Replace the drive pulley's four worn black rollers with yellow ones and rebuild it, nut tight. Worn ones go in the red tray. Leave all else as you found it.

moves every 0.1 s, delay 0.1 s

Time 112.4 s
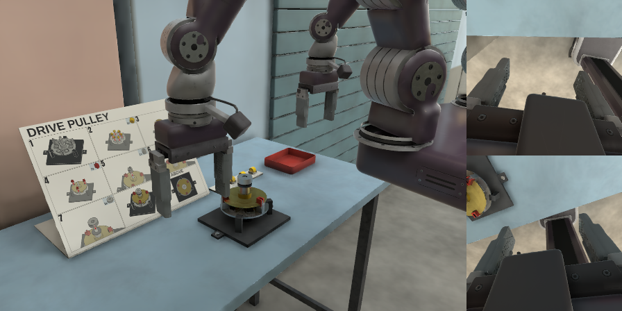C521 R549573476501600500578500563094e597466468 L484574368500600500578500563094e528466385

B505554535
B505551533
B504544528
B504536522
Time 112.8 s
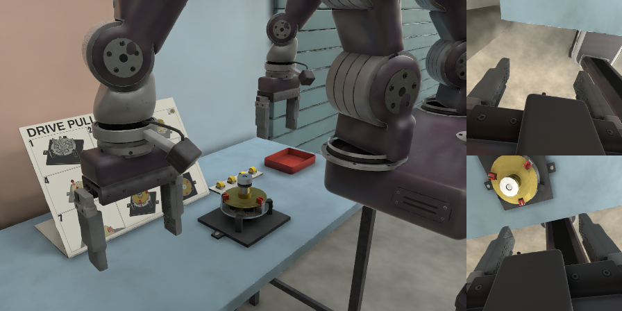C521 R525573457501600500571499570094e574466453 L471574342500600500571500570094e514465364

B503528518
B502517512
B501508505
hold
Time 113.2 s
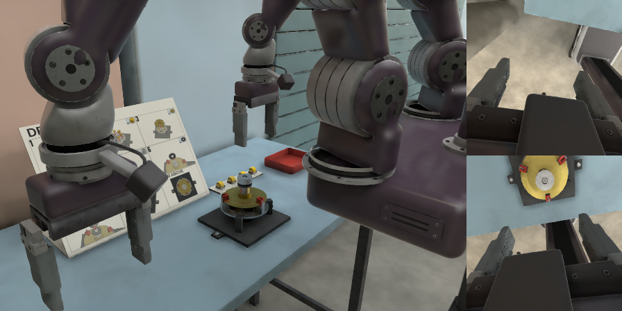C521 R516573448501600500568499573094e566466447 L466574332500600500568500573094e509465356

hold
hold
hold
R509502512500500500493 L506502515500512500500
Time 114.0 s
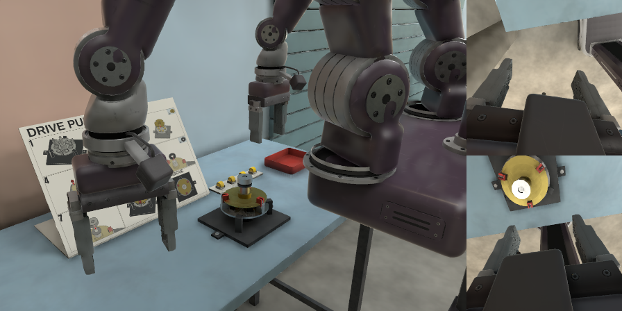C521 R526576461500600499568500573067e568465452 L472576348499600499592501540083e511463362

R534509544501499500489 L520506554501541499495
R534510543 L520506554501542500500
R535509544501500499490 L521506554501542500496
R535509544 L521505554502541500500
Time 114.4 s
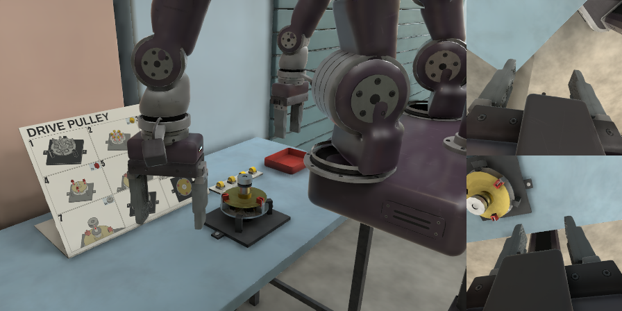C521 R542581483500600499568501573046e575465465 L481579375499600499595500469074e515461376

R535509544501500500494 L521505555502542500496
R530508537 L521505554501541499500
R523506528502500499500 L521505554501541499496
R513503515 L520506554502541499500
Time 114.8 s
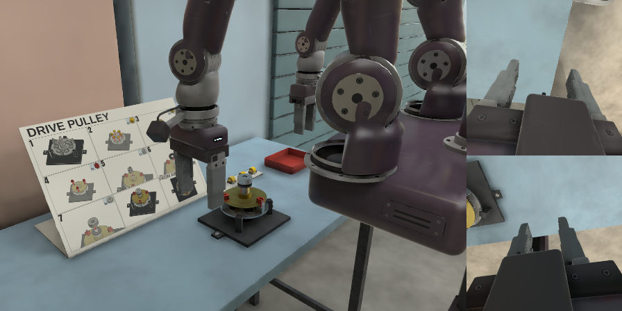C521 R554584498499600499568501573040e579466473 L489581396500600498564499423066e517461385

L520506554503541499495
R501499500 L520506554503542499500
L521505554502542499496
L521505555502542499500
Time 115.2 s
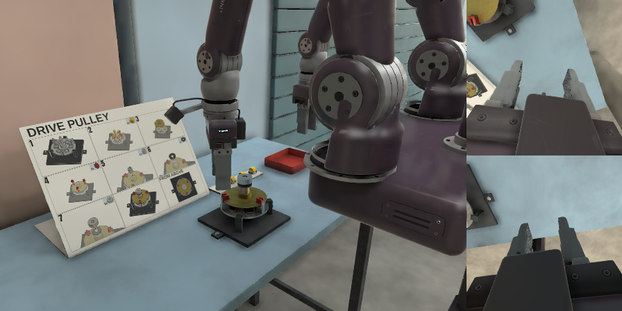C521 R555585501500600500568500573040e580467476 L497584420500600499506499400057e519464399

L521506555502541499493
L521506555502541499500
L520505553502540499500
L517504546502535499500
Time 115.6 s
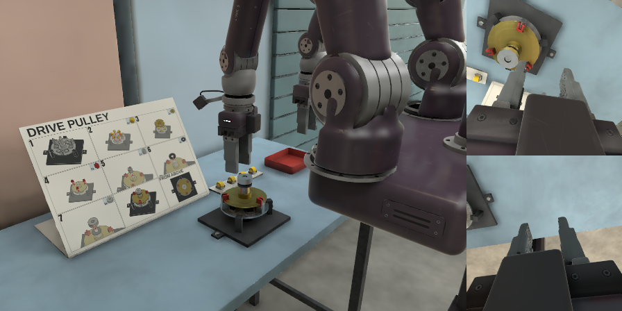C521 R556585501500600500568500573040e580467475 L507588447500600499439499420050e524470417

L513503536502527499500
L508501520502516500500
L503500506
hold
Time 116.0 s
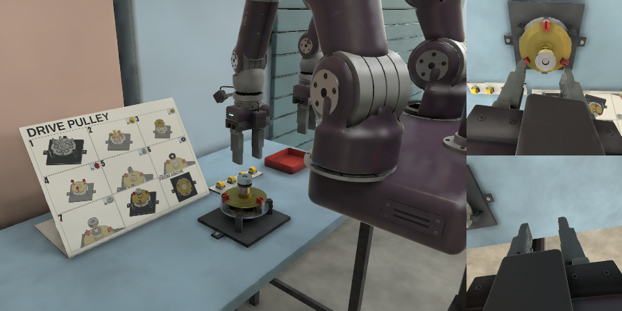C521 R556585501500600500568500573040e580467475 L511589457499600499421499439050e526473422

L500499499
hold
hold
L500499499
R501499498 L500498499
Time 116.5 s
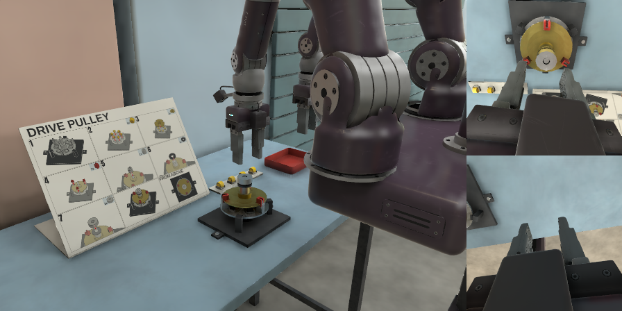C521 R556585501500600500568500573040e580467475 L510589457500600500421500439050e526473422

hold
hold
hold
L498511499
L497522498
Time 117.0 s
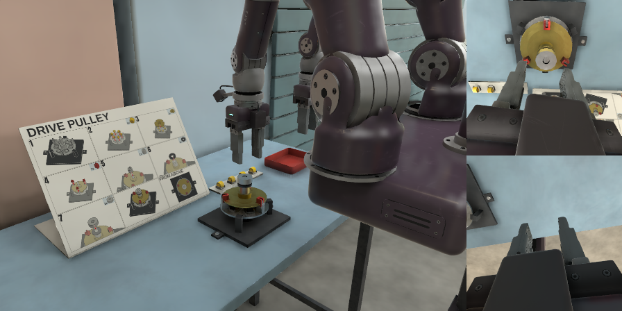C521 R556585501500600500568500573040e580467475 L510589458500600501421500439050e525474423

L497523498
L498521499500501500500
L499518499
L501514498500500500500
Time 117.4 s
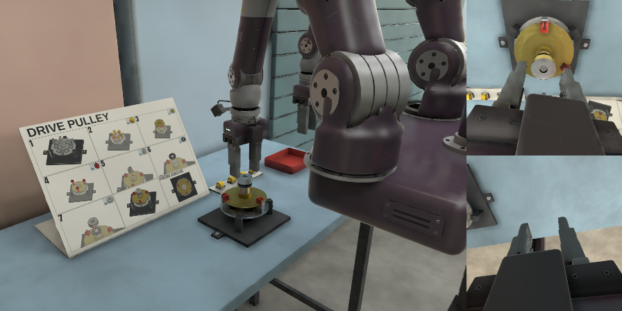C521 R556585501500600500568500573040e580467475 L509599458500600500420500439050e523481428

L501508499
hold
hold
hold
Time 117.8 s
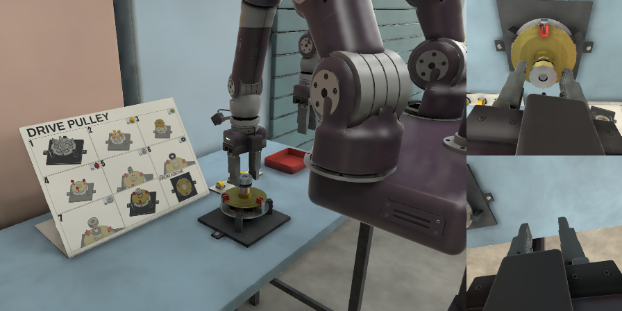C521 R556585501500600500568500573040e580467475 L509603457500600500421500439050e522483429

hold
L500499499500500500460
L500499499500500500460
L500499499500500500461
hold
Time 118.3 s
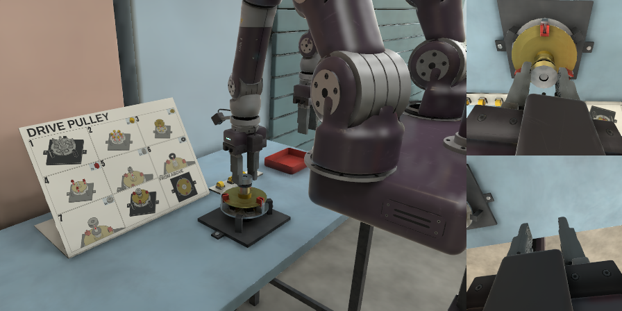C521 R556585501500600500568500573040e580467475 L509603458500600500420500439037e522483429

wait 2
R500499499 L500499498500477500500
L500499498500454500500
L500499498500446501500
L500499498499446501500
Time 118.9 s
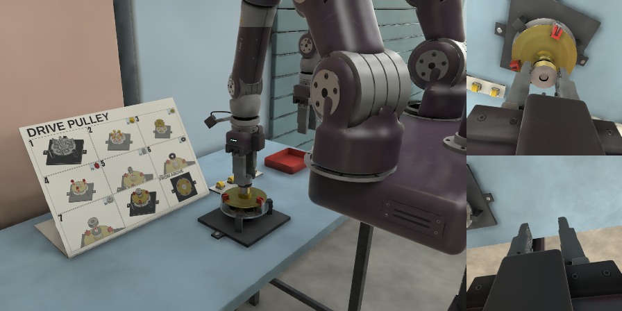C521 R556585501500600500568500573040e580467475 L509603458500600500464500407037e522483429

L500499498499446500500
L500499498499447500500
L500499498499446500500
L500498498499447500500
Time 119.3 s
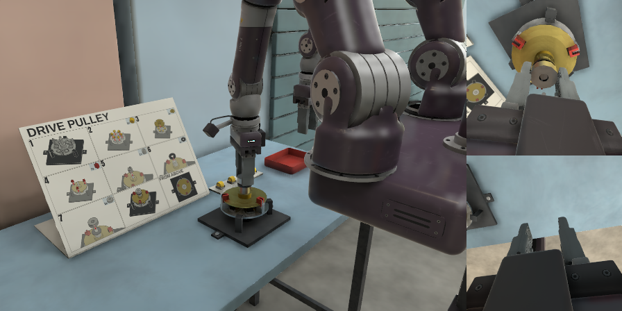C521 R556585501500600500568500573040e580467475 L509602458500600501536501407037e522483429

L500498498499447500500
L500498498499447500500
L500498498499446500500
L500498498499446500500
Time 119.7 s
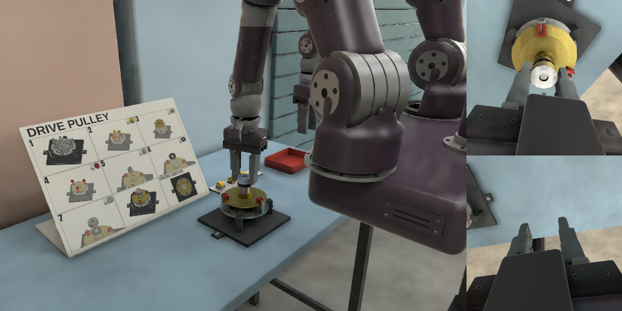C521 R556585501500600500568500573040e580467475 L509602458500600501596501473037e522482429

L500498498499447499500
L500498498499447499500
L500498498499446500500
L500497498500447500500
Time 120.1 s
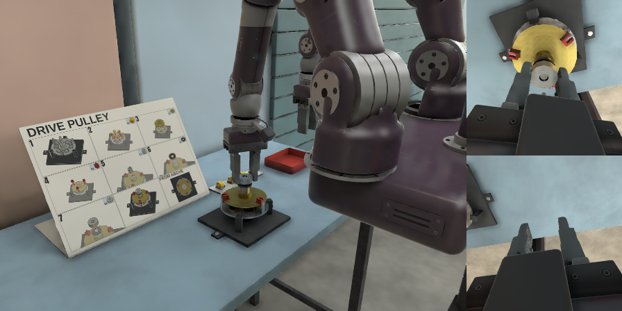C521 R556585501500600500568500573040e580467475 L509602458500600500590500544037e522483429

L500497498500447500500
L500497498499446500500
L500497498499446500500
L500497498499447500500
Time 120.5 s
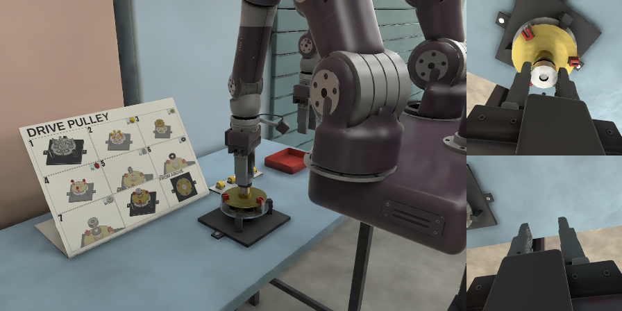C521 R556585501500600500568500573040e580467475 L509602458500600500528500596037e522483429

L500497498499446500500
L500497498499446500500
L500497498499447500500
L500497498499447500500
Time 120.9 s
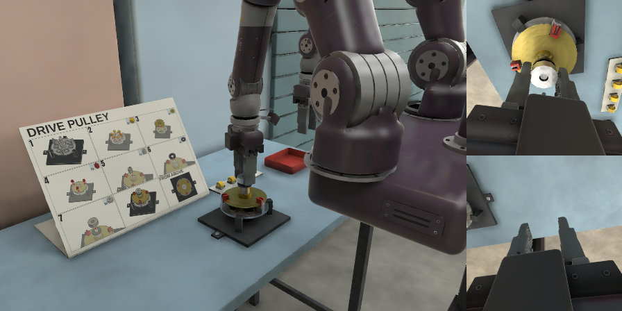C521 R556585501500600500568500573040e580467475 L509602458500600501448500585037e522482429

L500497498499447500500
L500496498499446500500
L500496498499447500500
L500496498499451500500
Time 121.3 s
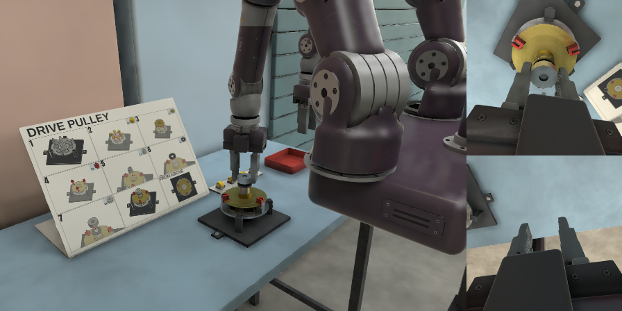C521 R556585501500600500568500573040e580467475 L509602458500600500400500509037e522482429

L500496498499470500500
L500496498500491500500
L500496498500499500500
hold
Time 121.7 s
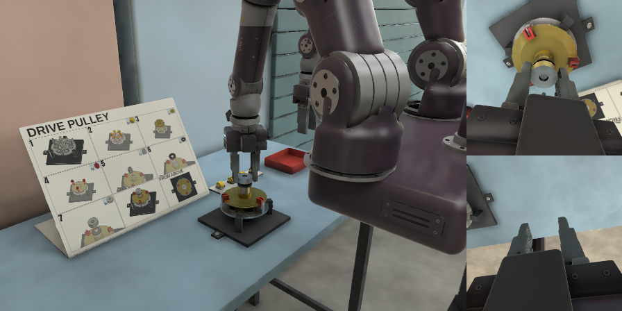C521 R556585501500600500568500573040e580467475 L509602458500600500402500482037e522482429

L500496498500500500510
L500496498500500500509
hold
hold
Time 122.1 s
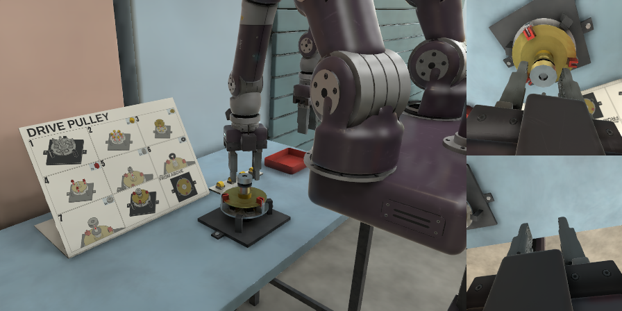C521 R556585501500600500568500573040e580467475 L509601457500600500402500481046e523482428

L500500500500505500500
L500500500500525500500
L500500499500547500500
L501499498500556500500
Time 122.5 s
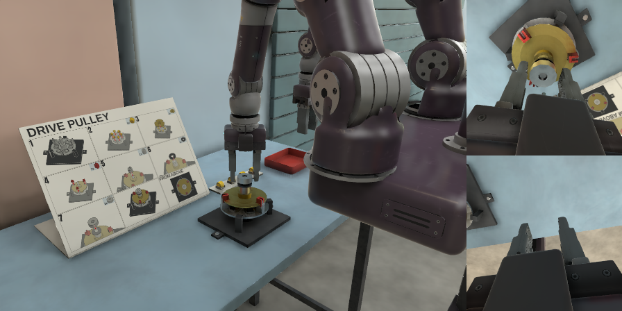C521 R556585501500600500568500573040e580467475 L509602457500600500400500508046e522482429

L501499498500557499500
L500500499500557499500
L500500500501557500500
L501500499501557500500
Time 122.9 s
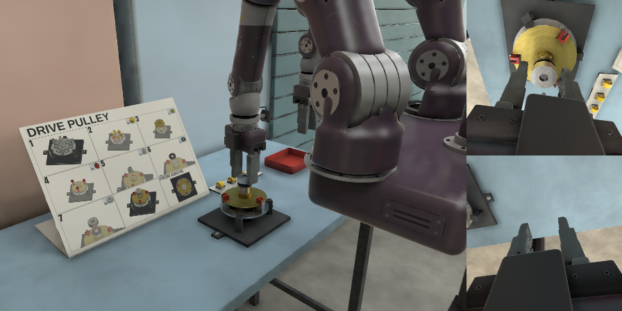C521 R556585501500600500568500573040e580467475 L509602457500600500444500583046e522482429

L501499499500557499500
L500499499500558499500
L500500499501557500500
L500500499501557500500
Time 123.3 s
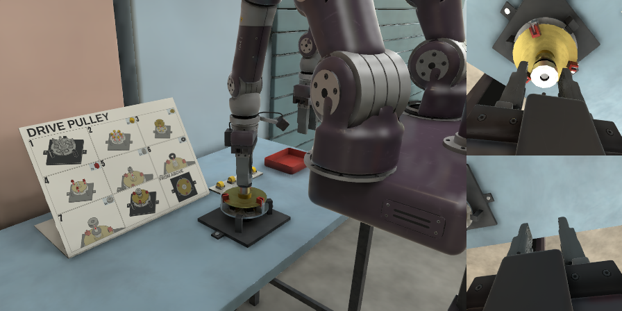C521 R556585501500600500568500573040e580467475 L509602457500600500529500596046e522482429

Re500500499 L500499499500558500500e499499503
L500499499500557500500
L501500499500557500500
L501500499500557500500
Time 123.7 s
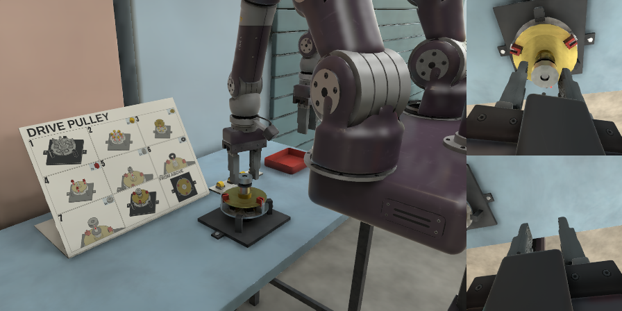C521 R556585501500600500568500573040e580467475 L509602457500600500593500538046e522482429

L501499499500557500500
L500499499501557500500
L500500499501557499500
L500500499500557500500
